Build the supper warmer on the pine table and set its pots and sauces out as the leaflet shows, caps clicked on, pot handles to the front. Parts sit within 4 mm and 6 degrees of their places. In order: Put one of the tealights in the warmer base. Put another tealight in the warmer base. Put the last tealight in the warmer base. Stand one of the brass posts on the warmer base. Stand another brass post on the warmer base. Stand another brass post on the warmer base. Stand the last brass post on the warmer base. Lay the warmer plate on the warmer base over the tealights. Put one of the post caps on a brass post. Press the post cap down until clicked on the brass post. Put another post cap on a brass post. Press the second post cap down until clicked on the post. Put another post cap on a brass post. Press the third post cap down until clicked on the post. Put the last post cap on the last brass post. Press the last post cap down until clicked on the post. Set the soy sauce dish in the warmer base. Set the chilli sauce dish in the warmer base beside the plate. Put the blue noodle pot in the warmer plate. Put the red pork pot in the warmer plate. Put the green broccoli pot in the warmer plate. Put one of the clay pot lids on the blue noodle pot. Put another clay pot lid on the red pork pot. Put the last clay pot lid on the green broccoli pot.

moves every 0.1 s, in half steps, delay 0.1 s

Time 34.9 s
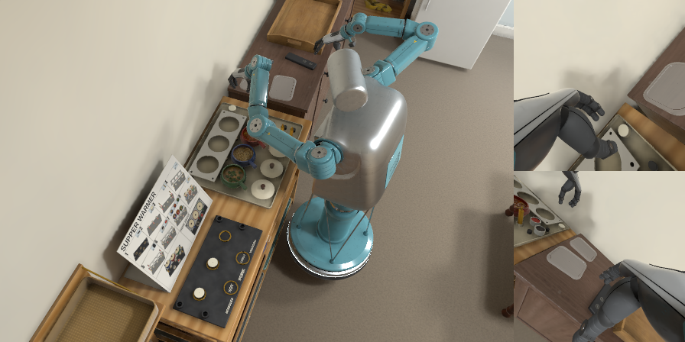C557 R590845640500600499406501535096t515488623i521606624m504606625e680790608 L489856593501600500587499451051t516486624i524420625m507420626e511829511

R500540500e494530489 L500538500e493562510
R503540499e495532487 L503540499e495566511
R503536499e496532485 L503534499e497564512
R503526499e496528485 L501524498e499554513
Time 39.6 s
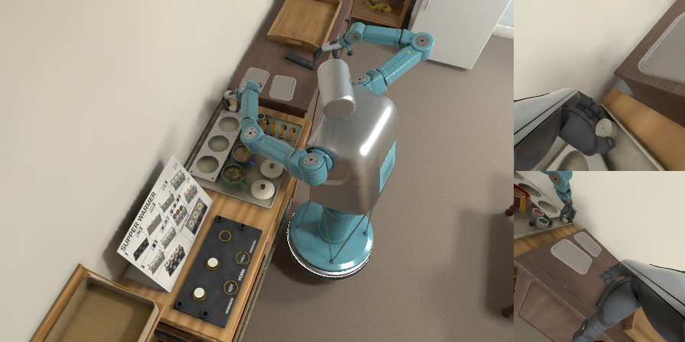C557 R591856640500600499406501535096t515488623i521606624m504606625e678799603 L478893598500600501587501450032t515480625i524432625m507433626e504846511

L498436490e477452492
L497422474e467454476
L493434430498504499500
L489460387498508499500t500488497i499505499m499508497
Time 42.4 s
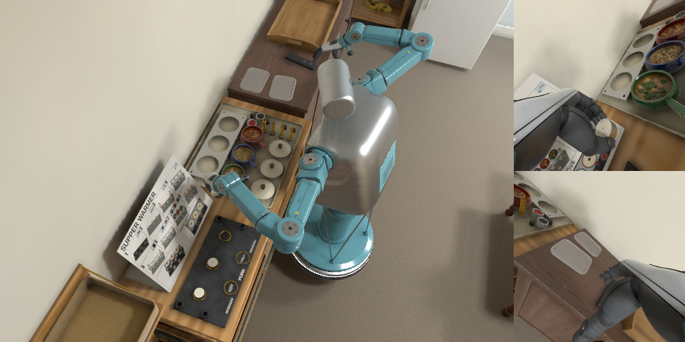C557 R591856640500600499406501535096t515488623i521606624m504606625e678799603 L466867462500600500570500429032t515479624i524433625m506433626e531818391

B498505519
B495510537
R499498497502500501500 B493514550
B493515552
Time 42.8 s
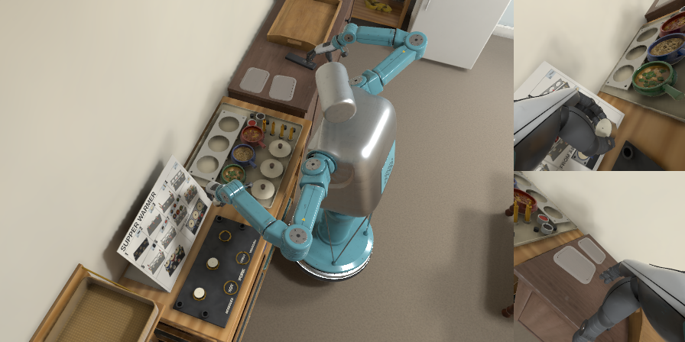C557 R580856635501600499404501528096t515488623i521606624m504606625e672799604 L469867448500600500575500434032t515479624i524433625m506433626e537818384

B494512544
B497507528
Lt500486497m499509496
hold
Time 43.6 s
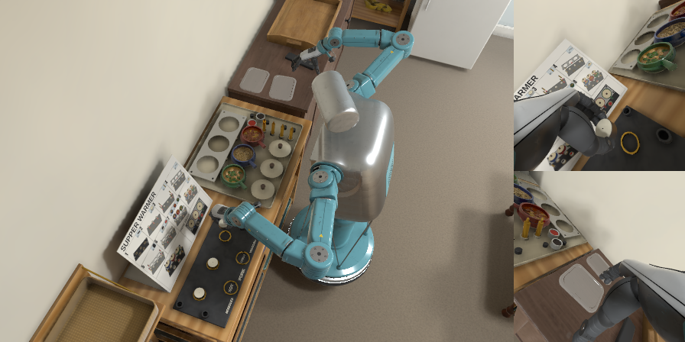C557 R565856626500600500401500517096t515488623i521606624m504606625e658799605 L475867427500600500582500443031t515480624i523433625m506434625e552818370

L503510499
L503522499
L503542497
L503560499500498500500
L503572499
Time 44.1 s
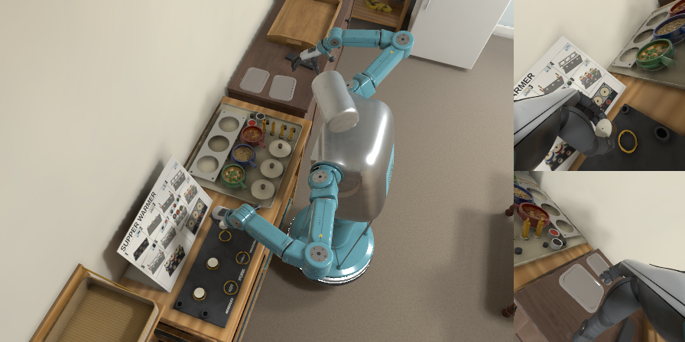C557 R565856626500600500401500517096t515488623i521606624m504606625e658799605 L476871427500600500582500443031t515480624i523433625m506434625e552818370

L502570501
L500552500t499486497
L500534500
hold
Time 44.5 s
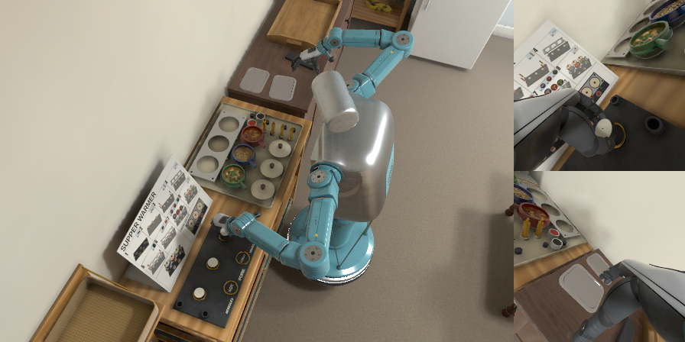C557 R564856626500600500401500517096t515488623i521606624m504606625e658799605 L476885427500600500582500443031t515480624i523433625m506434625e550818370

L500504500
hold
hold
L500504500
L500508500
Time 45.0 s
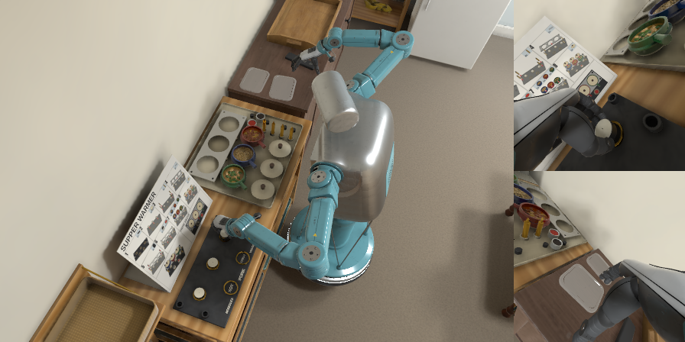C557 R565856626500600500401500517096t515488623i521606624m504606625e658799605 L476887427500600500583500444031t514480624i523433625m506434625e550818370

L502510501
L500512500
L500512500
L500512500
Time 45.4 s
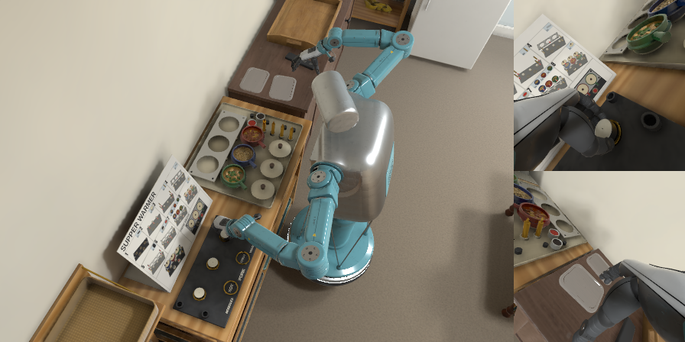C557 R565856626500600500401500517096t515488623i521606624m504606625e658799605 L476889427500600500583500444031t514480624i523433625m506434625e549819370

L500510500
L500510500
L500512500
hold
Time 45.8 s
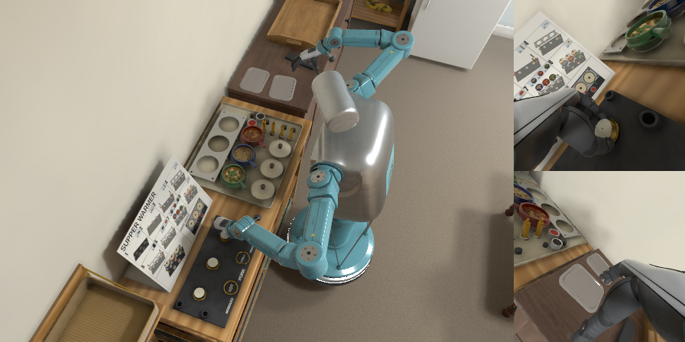C557 R565856626500600500401500517096t515488623i521606624m504606625e658799605 L476891427500600500582500443031t514480624i523433625m506434625e548819370

L500500500
hold
hold
hold
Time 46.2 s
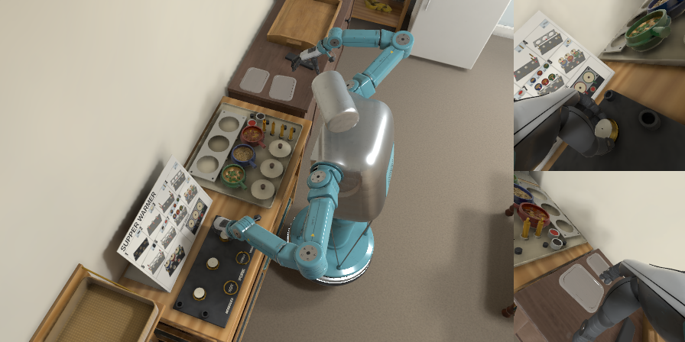C557 R565856626500600500401500517096t515488623i521606624m504606625e658799605 L476891427500600500583500444031t513480624i523433625m506434625e548819370

hold
Lt502486498i500504499
Lt501490498i500503499m500506498
L501498498t500497500i500501500m500502500
Lt499501500i500499500m500499500
L500496500t499501500m500499500
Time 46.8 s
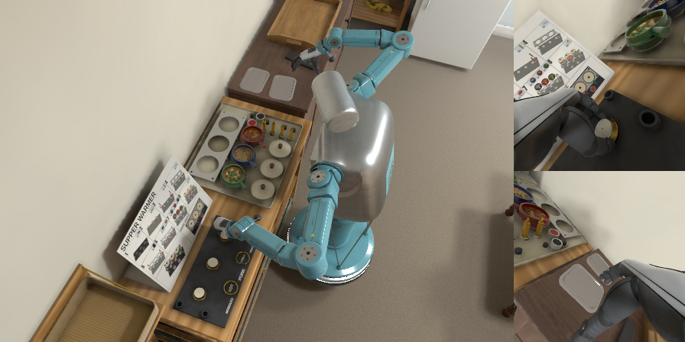C557 R564856626500600500401500517096t515488623i521606624m504606625e658799605 L476891427500600500583500444032t514480624i524433625m506434625e548819370

L500496500t500502500i500498500m500498500
L500494500t500502500i499498500m500498500
L500492500t500506500i500492500m500491500
L500486500t501506500i500490500m500489500
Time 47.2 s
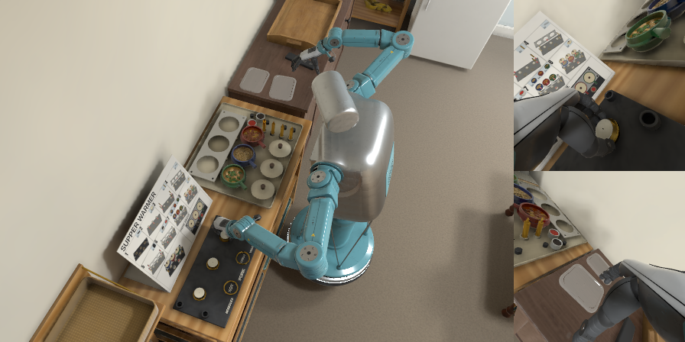C557 R564856626500600500401500517096t515488623i521606624m504606625e658799605 L476891427500600500583500444037t513482624i524431625m506431625e549819370

L500482500t501503500
L500474500i500495500m501496500
L502468505500502500500t501499500
L504458520500506500500
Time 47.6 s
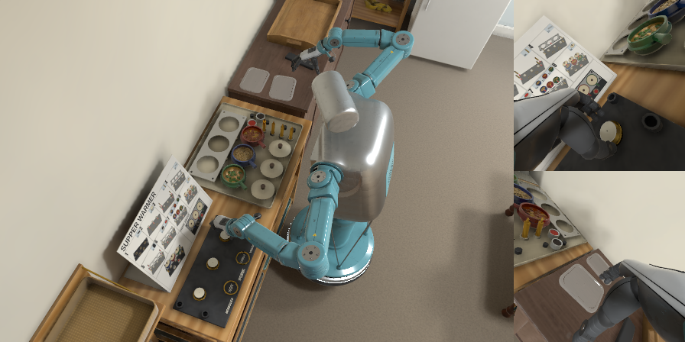C557 R565856626500600500401500517096t515488623i521606624m504606625e658799605 L476887427500600500583500444051t514487624i524421625m506421625e550818370

L509454542500512500500
L517462578500520500500
L525474613500526500500
L529482632500530500500
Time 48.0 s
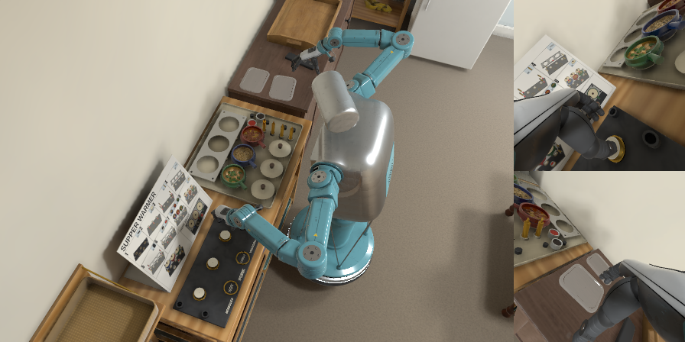C557 R565856626500600500401500517096t515488623i521606624m504606625e658799605 L478878436500600500578500437051t515486624i524420625m507421625e547819371

L531486638500532500500
L533486639500534500500
L536486638500534500500e388546571
L543484637501534498500e390538586
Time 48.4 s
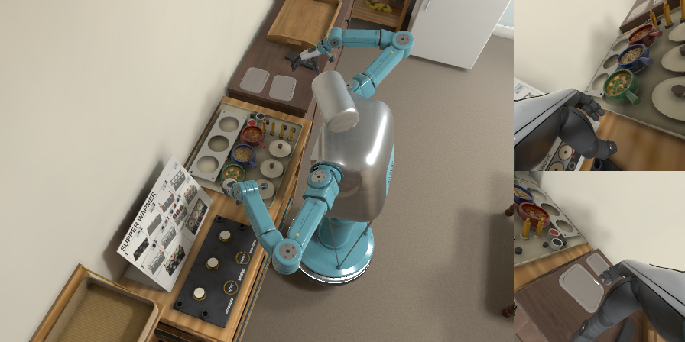C557 R565856626500600500401500517096t515488623i521606624m504606625e658799605 L484875464500600500561500421051t515486624i524420625m507421625e527828378

L551484632500534500500e398530596
L563484626500534500500
L574484620502534501500
L586486615503534499500
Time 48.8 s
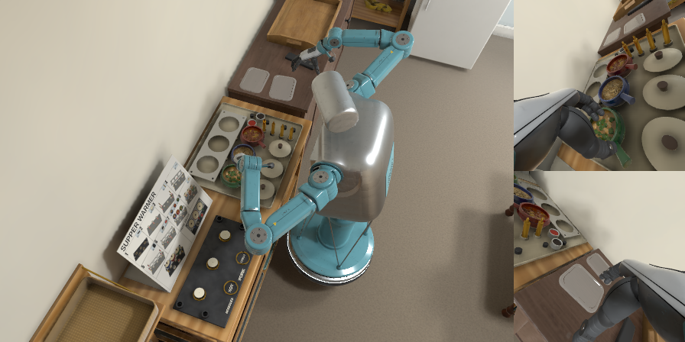C557 R564856626500600500401500517096t515488623i521606624m504606625e658799605 L494871492500600499540499408051t515486624i524420625m507421625e505835398

L593486609501536498500
L594484605500536500500e453498635
L596484606500534500500e464492640
L597484604503534499500e480492643
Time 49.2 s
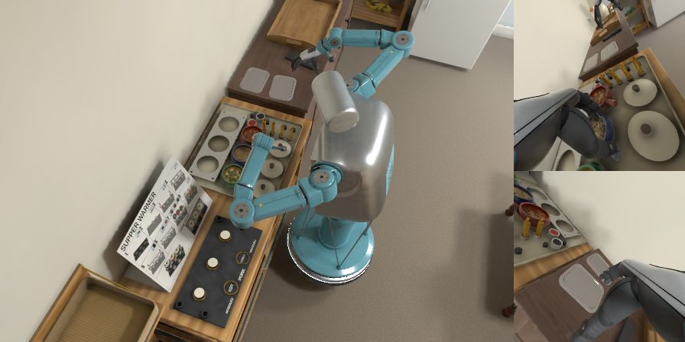C557 R564856626500600500401500517096t515488623i521606624m504606625e658799605 L512868515500600499516499401051t515486624i524420625m507421625e493837425

L597484604503534499500e495492643
L597484604503534499500
L594490601500532500500
L584502590500530500500
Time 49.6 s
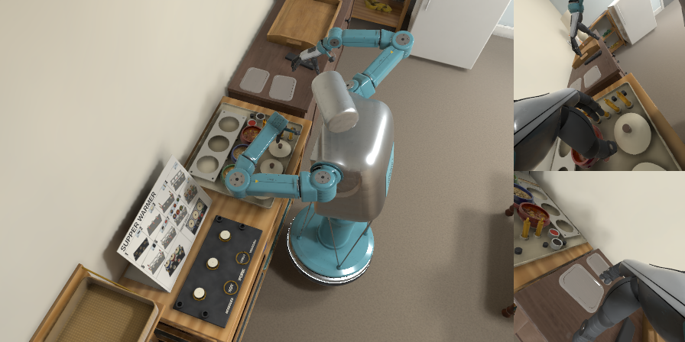C557 R564856626500600500401500517096t515488623i521606624m504606625e658799605 L532865537500600500492500400051t515486624i524420625m507421625e490835455

L568516573503524499500
L543528546503514499500
L519532522
L506520507
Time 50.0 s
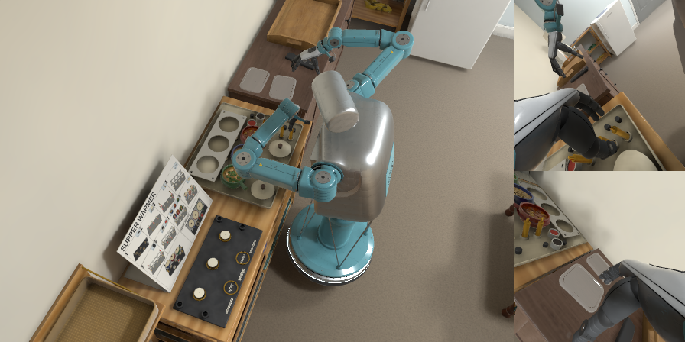C557 R565856626500600500401500517096t515488623i521606624m504606625e658799605 L547868553500600499475499403051t515486624i524420625m507421625e496836474

hold
hold
L498502499
hold
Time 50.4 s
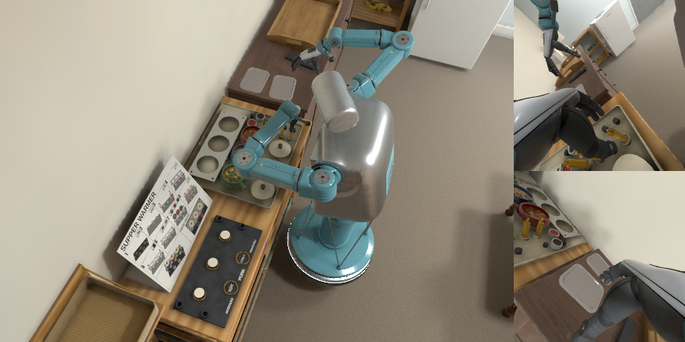C557 R565856626500600500401500517096t515488623i521606624m504606625e658799605 L547870554500600500475500403051t515486624i524420625m507421625e497838475

hold
L497504503t500496500i500503500m500504500
L496512505t500495500i500505500m500505500
L497524503t500495500i500505500m500505500
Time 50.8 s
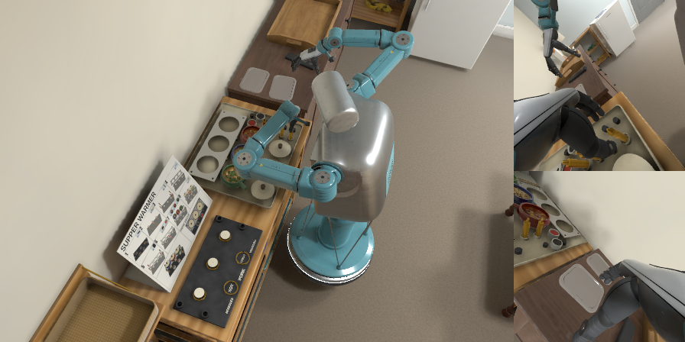C557 R565856626500600500401500517096t515488623i521606624m504606625e658799605 L547871554500600500475500403048t515485624i524421625m507422625e497838474

L497536501t500495500i500505500m500505500
L500548500t500496500i500505500m500505500
L500556500t500496500i500505500m500505500
L500552500t500496500i500505500m500505500
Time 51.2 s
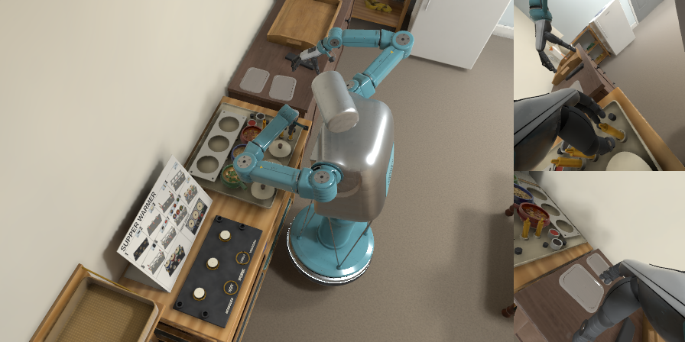C557 R564856626500600500401500517096t515488623i521606624m504606625e658799605 L547879554500600500475500403036t515479625i524428625m507429625e497842474

L500544500t500496500i500505500m500505500
L500530500t500495500i500505500m500505500
L500518500t500495500i500505500m500505500
L500508500t500495500i500505500m500505500
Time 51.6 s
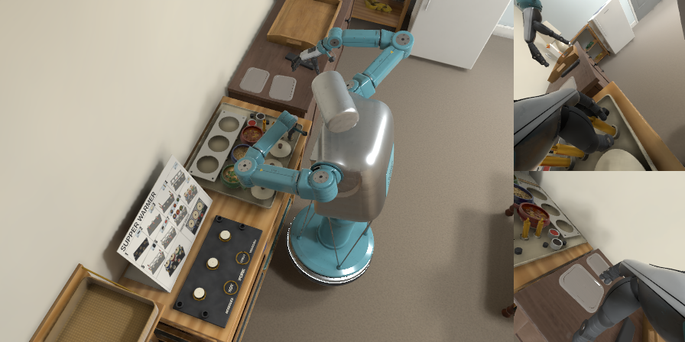C557 R564856626500600500401500517096t515488623i521606624m504606625e658799605 L547887554500600500475500403026t515475625i524434626m507435625e498848472

Lt500495500i500505500m500505500
L500500500t500495500i500506500m500505500
Lt500495500i500506500m500506500
Lt500495500i500506500m500506500
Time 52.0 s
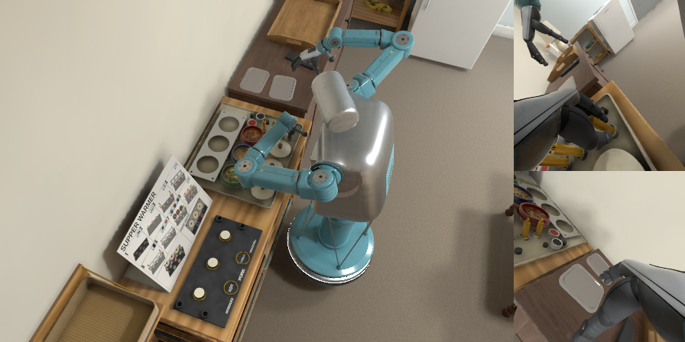C557 R565856626500600500401500517096t515488623i521606624m504606625e658799605 L547888554500600500475500403015t515469625i524439626m507440626e498848472

Lt500495500i500503500m500506500
Lt500497499i500502499m500501499
Lt500492497i499504498m499502498
Lt501490496i499505498m499503497
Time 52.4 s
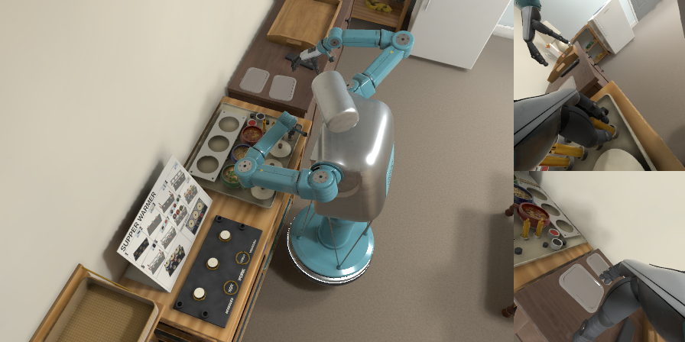C557 R565856626500600500401500517096t515488623i521606624m504606625e658799605 L547888554500600500475500403010t515468625i524442626m507444626e498848472

hold
Li499506498m500504498
Lt501491498
Li498507498
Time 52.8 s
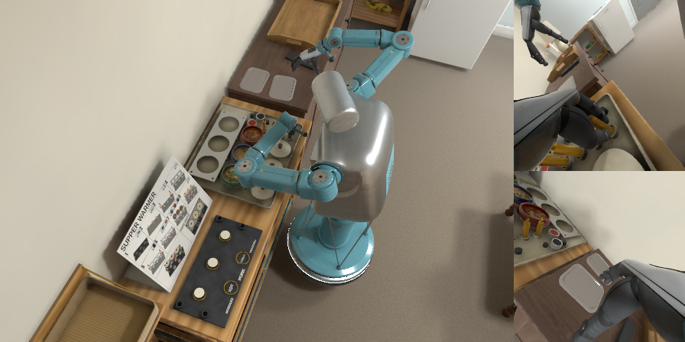C557 R564856626500600500401500517096t515488623i521606624m504606625e658799605 L547888554500600500475500403008t515466624i524442626m506444625e498848472

hold
Lm500504499
L500490500t501490497e497488501
L500472500e494478504
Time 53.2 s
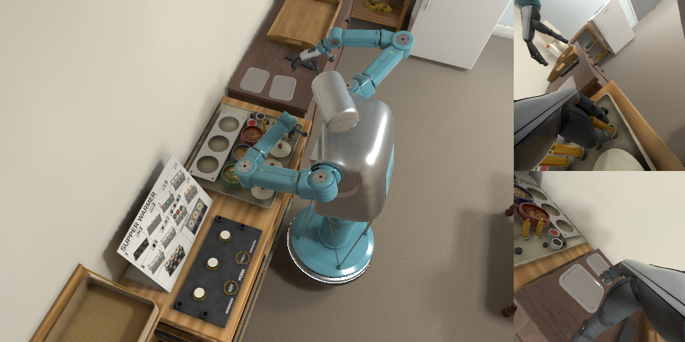C557 R564856626500600500401500517096t515488623i521606624m504606625e658799605 L547888554500600500475500403008t515466624i524442626m506444625e498848472

L500444500t502489497m500504498e492464507
L500416500e492452512
L494396493500498500500t502488496i499508497e490440507
L482388481500492500500m500505498e485434493
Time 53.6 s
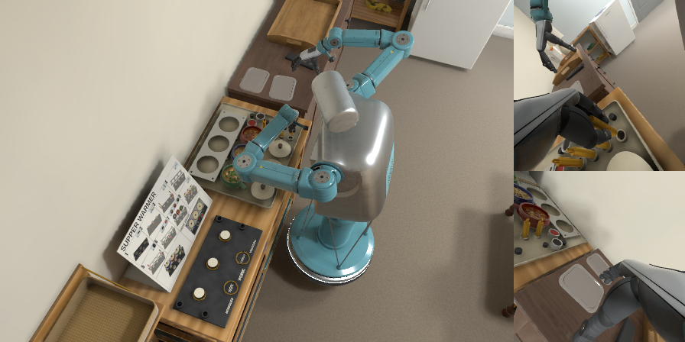C557 R564856626500600500401500517096t515488623i521606624m504606625e658799605 L546875554500600500475500403008t515466624i524442626m506444625e497841473

L457412454500484500500i498508497e475450458
L430458423500474500500e468480412
L408494403500466500500e467502377
L401508395498462499500
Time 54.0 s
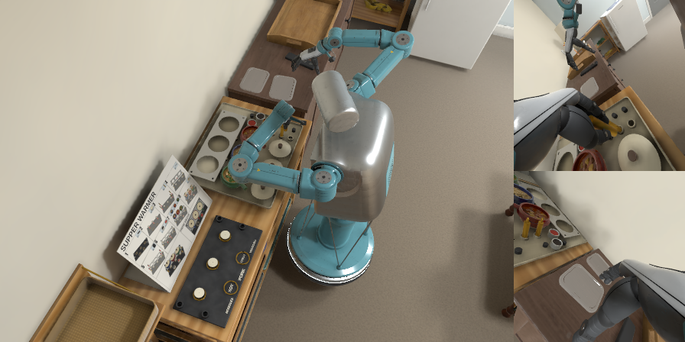C557 R565856626500600500401500517096t515488623i521606624m504606625e658799605 L536861542500600500489500401008t515466624i524443626m507445625e492832465

L401510395498462499500
L404512394498462499500
L402514393500462500500
L402514393498462499500
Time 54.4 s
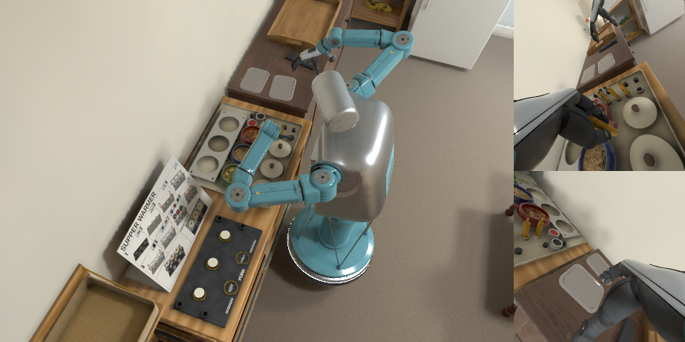C557 R564856626500600500401500517096t515488623i521606624m504606625e658800605 L516862520500600501516501401008t515466624i524443626m507445625e490834435

L404512394497462501500
L407510391497462501500e553488375
L413510387500462500500e566484381
L421510380500462500500e577482390
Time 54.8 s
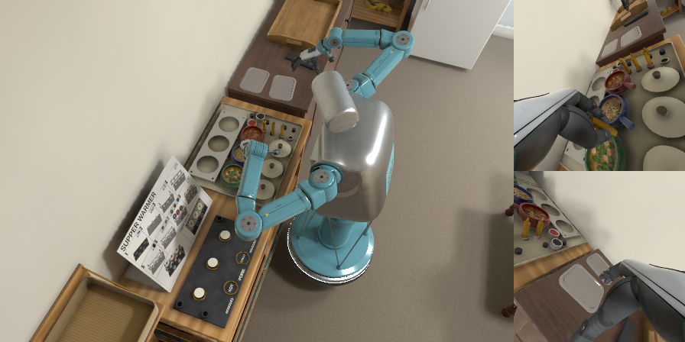C557 R564856626500600500401500517096t515488623i521606624m504606625e658800605 L496865497500600500542500409008t515466624i524443626m507445625e499835407

L432512376497462501500e584480394
L441512371497462501500e592472406
L446510369498462499500
L447510367500462500500
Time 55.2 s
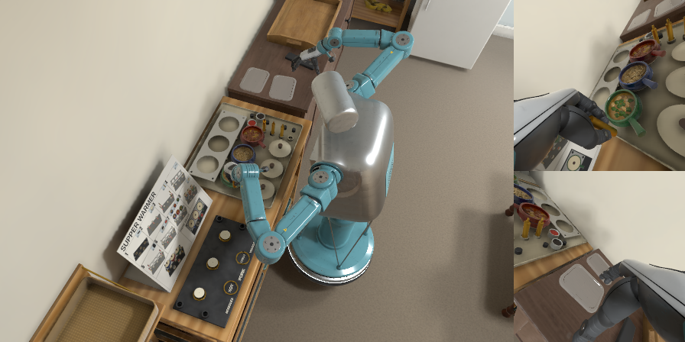C557 R564856626500600500401500517096t515488623i521606624m504606625e658800605 L483867471500600500565500424008t515466624i524443626m507445625e517830385

L447510367500462500500
L447510367499460502500
L447510367497460501500
L448510366498462499500
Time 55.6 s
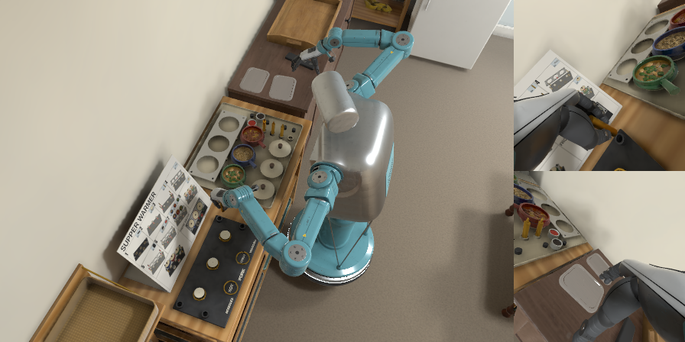C557 R564856626500600500401500517096t515488623i521606624m504606625e658800605 L472870443500600500584500445008t515466624i524443626m507445625e536824374

L447510367500462500500
L449510368500462500500
L449510368499462502500
L447510367497462501500
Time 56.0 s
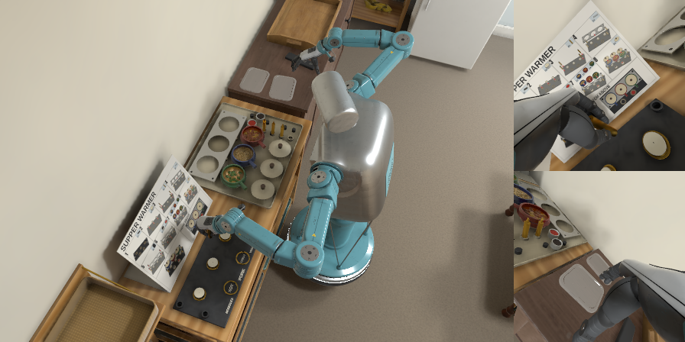C557 R565856626500600500401500517096t515488623i521606624m504606625e658800605 L461872415500600501595500470008t515466624i524443626m507445625e546819371

L447510367497462501500e496508500
L447512367500462500500
L446510369500462500500
L446512369497462501500
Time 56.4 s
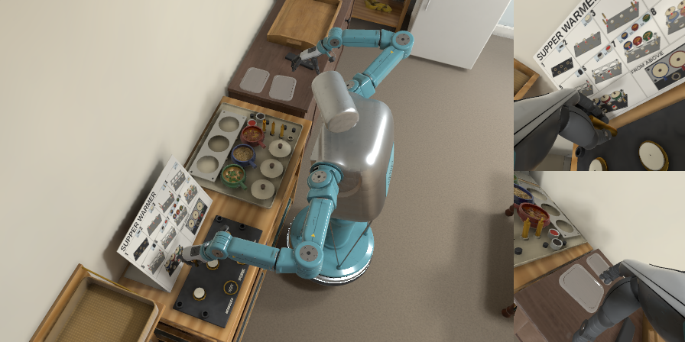C557 R565856626500600500401500517096t515488623i521606624m504606625e658799605 L451874387500600501600500497008t515466624i524443626m507445625e546820371

L449512377497464501500
L456514391497468501500
L465518418500474500500
L475524449499484502500
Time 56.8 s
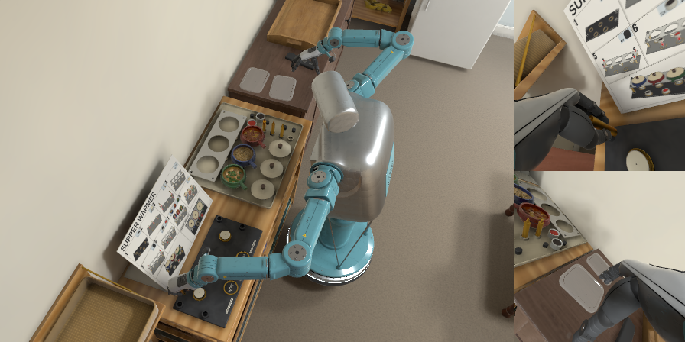C557 R564856626500600500401500517096t515488623i521606624m504606625e658799605 L441877362500600500598499521008t515466624i524443626m507445625e538823373

L487522476497492501500
L494512493
hold
hold
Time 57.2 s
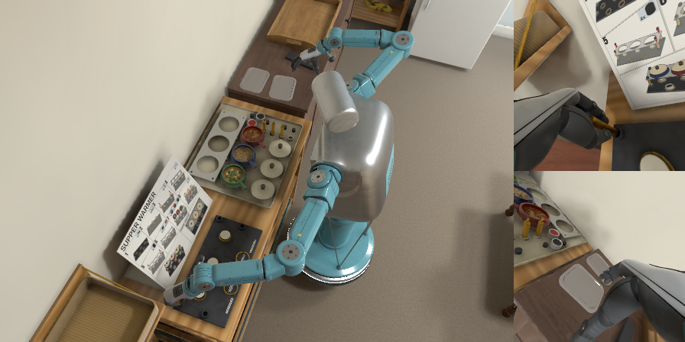C557 R564856626500600500401500517096t515488623i521606624m504606625e658799605 L439880357500600500596500527008t515466624i524443626m507445625e533826375

hold
hold
hold
L499498502
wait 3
L498500499
L496502498
L496504498
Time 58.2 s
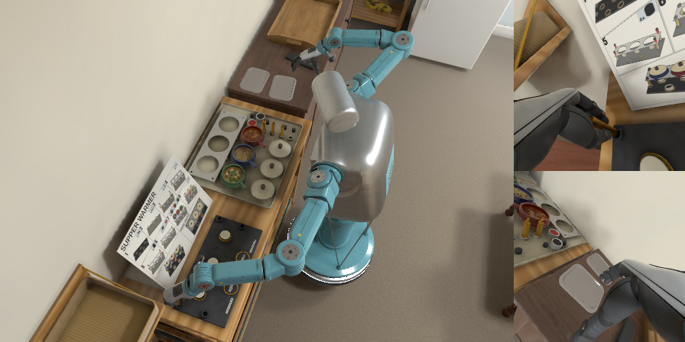C557 R564856626500600500401500517096t515488623i521606624m504606625e658799605 L439880357500600500596500527008t515466624i524443626m507445625e533826375

L498508499
L500510500
L500510500
L501510498
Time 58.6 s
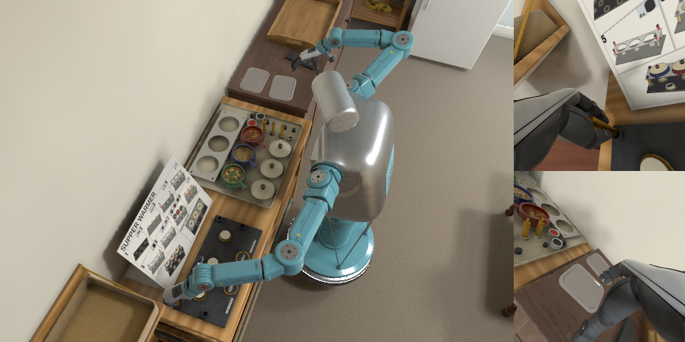C557 R564856626500600500401500517096t515488623i521606624m504606625e658799605 L438882357500600500596500527008t515466624i524443626m507445625e532827376

L501510498
L500510500
L500510500
L500510500
